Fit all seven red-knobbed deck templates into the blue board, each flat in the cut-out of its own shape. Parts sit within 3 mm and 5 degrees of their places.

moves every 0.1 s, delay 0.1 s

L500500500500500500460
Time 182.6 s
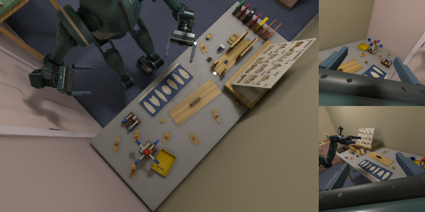C579 R425690315599511502503492400110e348742358 L522703345479512403402497521110e531753448

L503502500501499500460
L508505499502496500460
L520512499506490499460
L534520500510483498460
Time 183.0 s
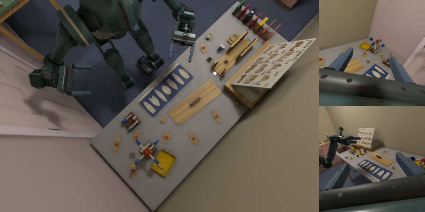C579 R425690315599511502503492400110e348742358 L525705344484514402401497516082e531754448

L543526503514477499460
L547529507516474501500
L546530513517473502500
L543530519517472503500
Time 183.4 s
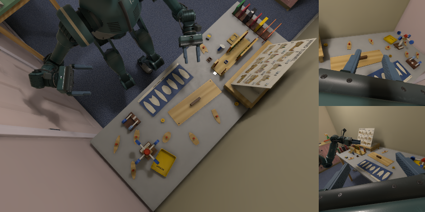C579 R425690315599511502503492400110e348742358 L546718347521539410403498476042e531754447

L538530525516472505500
L533531530515472508500e510494503
L529531535515472509500e529480519
L527531541514472510500e532474525
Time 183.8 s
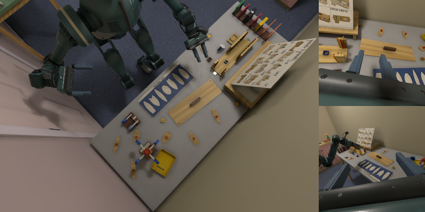C579 R425690315599511502503492400110e348742358 L560730358546558433419498442038e532753447

L522531548512472512500e525475528
L517531554511472514500e521473533
L513531556510474514500e519468539
L509531555508476513500e516463544
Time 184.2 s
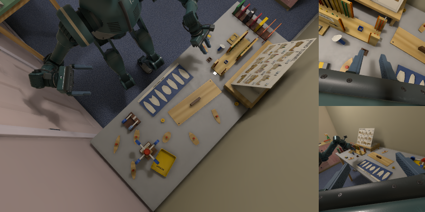C579 R425690315599511502503492400110e348742358 L569743380555577468450499413038e544741460

L505529543505482510500e512464539
L501527526503489506500e509470528
L500522512501495503500e506480515
L500513504e503489507
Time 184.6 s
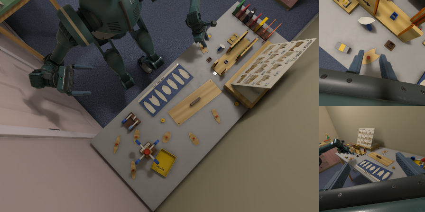C579 R425690315599511502503492400110e348742358 L571756396550585486472501404038e550726477

L499506500500500501500e502495502
hold
hold
L500500500
L500503500
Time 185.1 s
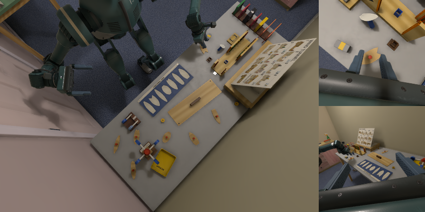C579 R425690315599511502503492400110e348742358 L571759397549586486473500404038e551723478

L500507500
L500513500
L500517500
L500519500499500500500
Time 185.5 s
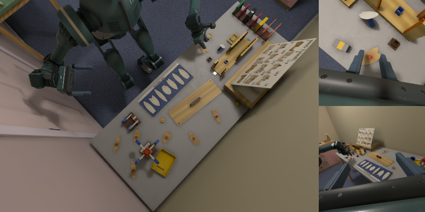C579 R425690315599511502503492400110e348742358 L571762397549586486472500404038e550724479

L500518500499500500462
L499514500
L500507499
L500502500
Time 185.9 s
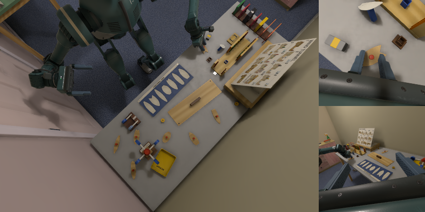C579 R425690315599511502503492400110e348742358 L571770396549586486473500404024e548726480

hold
L500500500
hold
hold
hold
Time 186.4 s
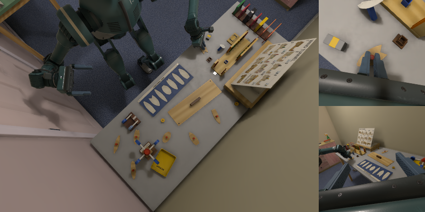C579 R425690315599511502503492400110e348742358 L571770396549586486472500404010e548726480

L500494500
L500486500
L501472500
L501460501501502500500
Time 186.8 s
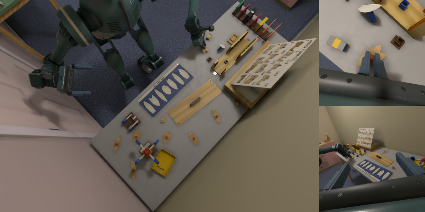C579 R425690315599511502503492400110e348742358 L571766396549586485472500404010e549725480

L502454502501509500500
L503455503500515500500
L502463504500519500500e503461522
L500471503500521500500e493484520
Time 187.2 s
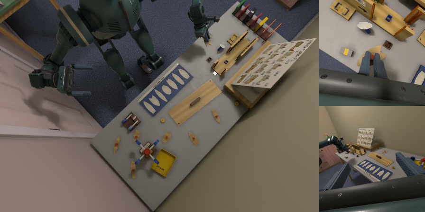C579 R425690315599511502503492400110e348742358 L572746398547586478457500410010e554713482

L500476504500521500500e486507515
L500483507500525500500e478523514
L497490510500529500500
L494496512500531500500
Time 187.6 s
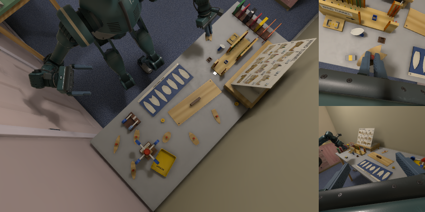C579 R425690315599511502503492400110e348742358 L571737401533586461424499435010e544717492

L492499513500532499500
L489500513500530499500
L488500513500527500500
L491500509501519500500
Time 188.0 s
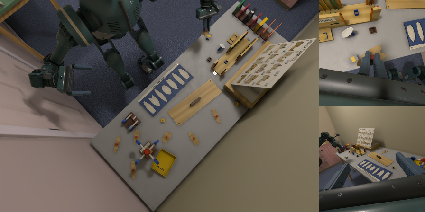C579 R425690315599511502503492400110e348742358 L567736406515585450405500470010e536724496

L494500505501511500500
hold
hold
hold
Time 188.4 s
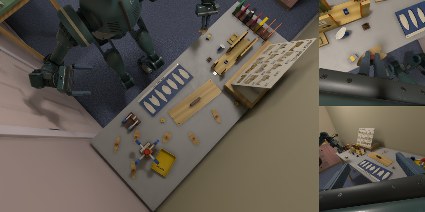C579 R425690315599511502503492400110e348742358 L565736408508586449401500485010e534725497

L500500500 B500500498
B501499493
B501499485
B502498476
B502498468
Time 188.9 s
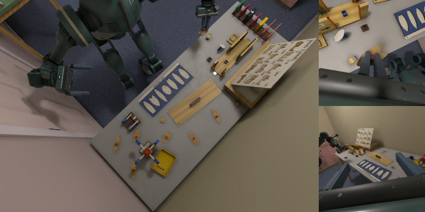C579 R421690315599511499500492400110e345742361 L564736404506586449401500488010e537725492

B503497460
B504496453
B504495446
B504495440
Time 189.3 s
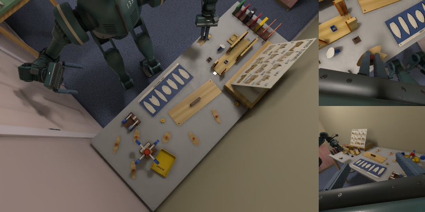C579 R410690316599511488489492401110e340742369 L562736388501586448400500498010e543725480

B505495435
B506495430
B506494426
B505493423
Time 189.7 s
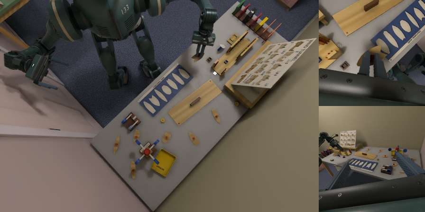C579 R389690321594511469469492405110e331742387 L552736361491586449402500518010e553725455

B505493422
B506494420
B506494419
B506493420
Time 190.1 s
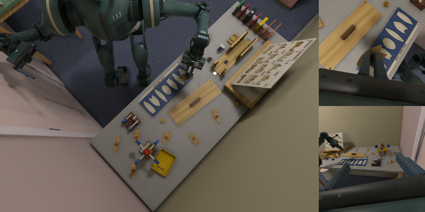C579 R366690332584511447447492415110e326742410 L534736332479586453409500541010e557725423

L500500501499500500500 B506493422
L500500500 B506494424
B505494427
B505494431
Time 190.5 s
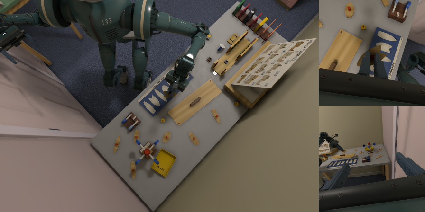C579 R344690351567511426427492433110e326742439 L506736305467585460424500564010e551725384

B505495436
B504496441
B504496448
B503496455
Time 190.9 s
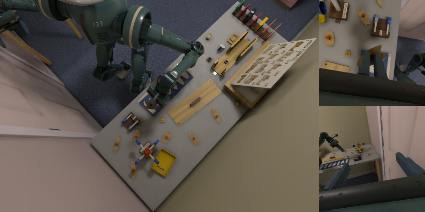C579 R332690367551511415415492448110e331742457 L482736292460586467437500578010e542725361

B503497462
B502498470
B502498478
B501499487
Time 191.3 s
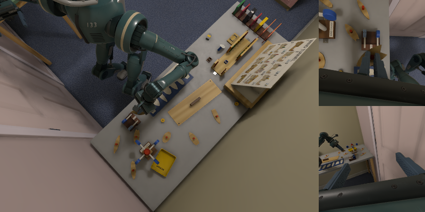C579 R326690377542511410410492457110e335742465 L467736286456585472446500584010e535725350

B501500495
hold
hold
hold
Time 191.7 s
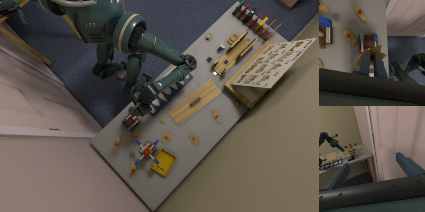C579 R325690379540511409409492459110e336742466 L465736285456585472447500585010e535725348

hold
L503503503500502500500
L508507507500504500500
L518515516500509500500
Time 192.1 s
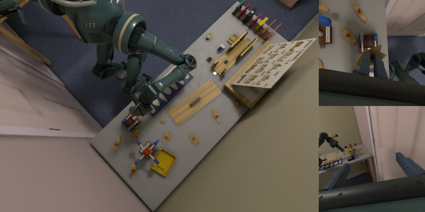C579 R325690379540511409409492459110e335742466 L466737286455585473449500586010e535726349

L527523525500515500500
L534528531501519500500
L537529533501520500500
L535529532500519500500
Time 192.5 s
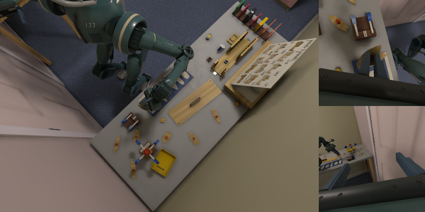C579 R325690379540511409409492459110e335742466 L479748297450585484470500595010e533732366

L531529529500517499500
L522529520501512499500
L512526510500507500500
L504518503
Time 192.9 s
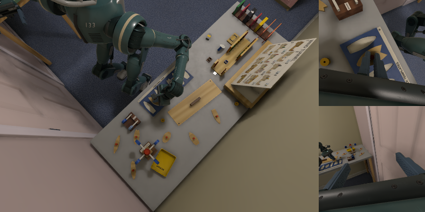C579 R325690379540511409409492459110e335742466 L491761308448585495491500600010e530733382

L501510501
L500504500500500499500
hold
hold
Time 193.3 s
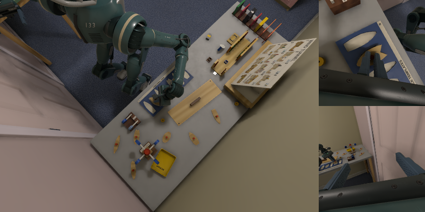C579 R325690379540511409409492459110e335742466 L491765309448585496493500600010e529733384

hold
L499502499
L498505499
L498506499500499500500
L499505499
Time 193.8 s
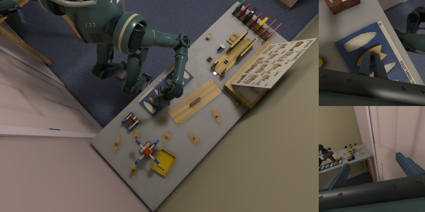C579 R325690379540511409409492459110e336742466 L490766308448585496492500600010e529734384

L499505500
L500506500
L500505500
L500503500
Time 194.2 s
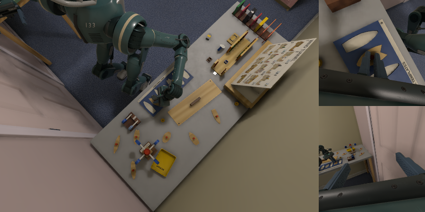C579 R325690379540511409409492459110e336742466 L490769308448585496492500600010e528734384

hold
hold
L500501500500500500510
hold
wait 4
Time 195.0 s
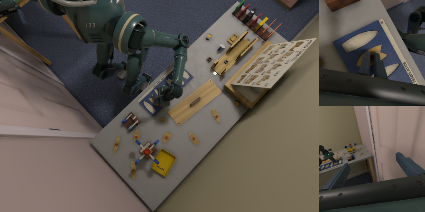C579 R325690379540511409409492459110e336742466 L490769308448585495492500600010e528734384

hold
hold
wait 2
L500494500500500500518
L499486499
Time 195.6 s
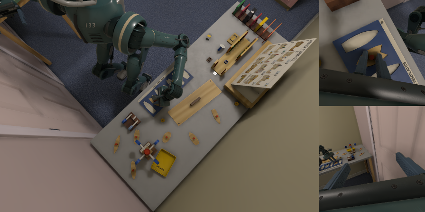C579 R325690379540511409409492459110e336742466 L490769308448585496492500600021e528734384

L494474495500498500500
L485465489500494501500
L468469478500488501500
L454481467500482502500
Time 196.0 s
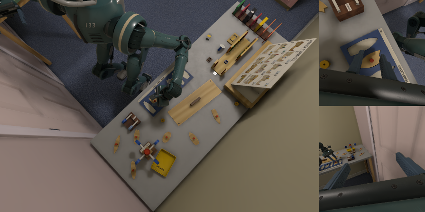C579 R325690379540511409409492459110e335742466 L487759306448585493488500599038e530733380

L449491459499478503500
L449497456498475503500e492509453
L451499456498475503500e488509452
L455499456498475503500e484508451
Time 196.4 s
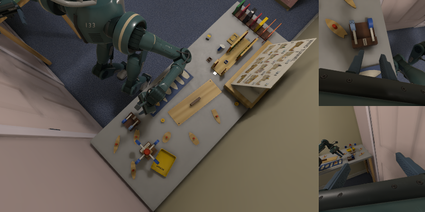C579 R325690379540511409409492459110e335742466 L463753287451583474453500588038e528737356

L461500457498475502500e479508453
L466500458497475502500e472510457
L471500458497475502500e467512462
L476501458497474502500e462514466
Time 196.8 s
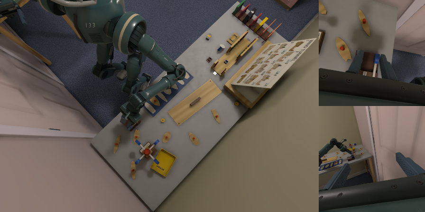C579 R325690379540511409409492459110e336742466 L447753268462581456424500565038e516741336

L481501459497474502500e459513471
L485501460498475501500e460509473
L489501461498476501500e467500473
L493500462497476501500e476492472
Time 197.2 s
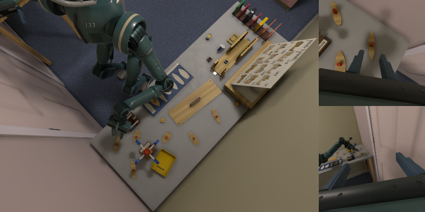C579 R325690379540511409409492459110e336742466 L438753251480579442405500532038e500744324

L499500463497475500500e482486471
L503501464497475500500e489477469
L508501464497476500500e494469468
L513500465497476500500e494468471
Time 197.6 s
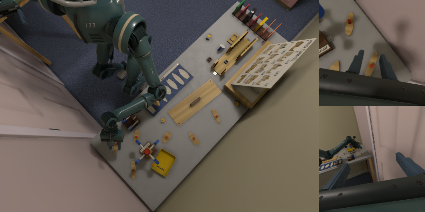C579 R325690379540511409409492459110e335742466 L438753236500577436400500500038e495738313

L518500466497475500500e490471475
L523500467497475499500e487474478
L528500467497476499500e485477481
L530500469498477499500e483479484
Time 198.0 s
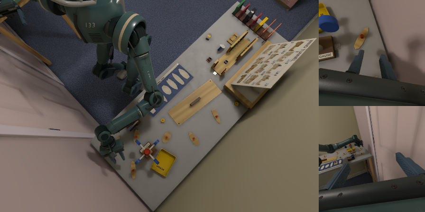C579 R325690379540511409409492459110e336742466 L446753221526574437407500462038e490725302

L531501472498478499500e480482486
L529503476498481499500e482485490
L519513486499489499500e488490493
L508522494500495500500e493495497
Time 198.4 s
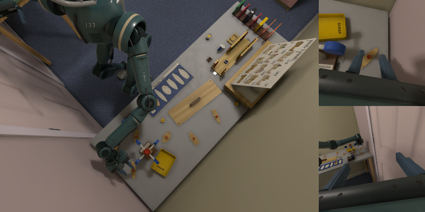C579 R325690379540511409409492459110e336742466 L459753208546571447425500434038e482717296

L502522498e496499499
L500516500e499500500
L500509501
L500503500
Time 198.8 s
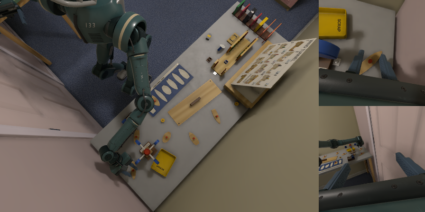C579 R325690379540511409409492459110e335742466 L462762207549571449428500431038e480715295

hold
hold
L498505500
L498511500e497500500
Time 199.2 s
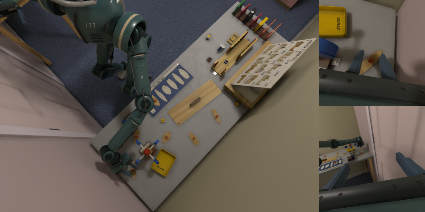C579 R325690379540511409409492459110e335742466 L462762207549571449428500431038e479716295

L498514500e496498499
L498513500500500500462e496498499
L498510501e497498499
L500507500e499498499
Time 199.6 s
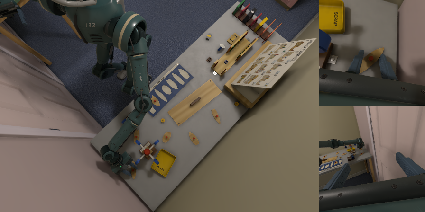C579 R325690379540511409409492459110e336742466 L461767206549571449428500431038e478715294

hold
hold
hold
hold
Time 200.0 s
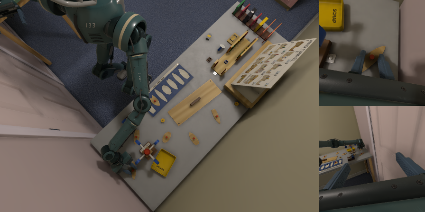C579 R325690379540511409409492459110e335742466 L461769206549571449428500431027e478715294

hold
hold
hold
L500494500
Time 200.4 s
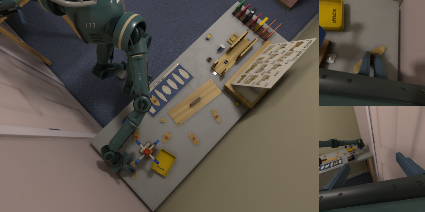C579 R325690379540511409409492459110e335742466 L461769206549571449428500431009e478715294

L500485500e506488497
L500471500e510477494
L500459500e511475494
L500453500
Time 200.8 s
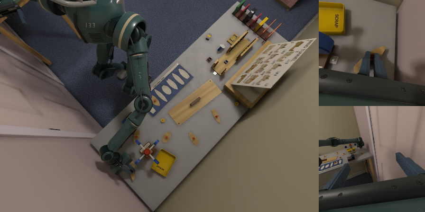C579 R325690379540511409409492459110e336742466 L461760206549571449428500431009e482707292

L500453501
L500452502500502500500
L498452505500506499500
L495457513500514500500
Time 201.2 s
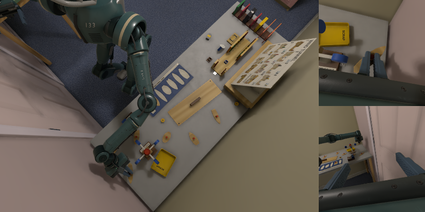C579 R325690379540511409409492459110e336742466 L461741207548571448427500432009e485700291

L491465522500523500500
L489479528500529500500
L486492532501532500500
L485500534501533500500
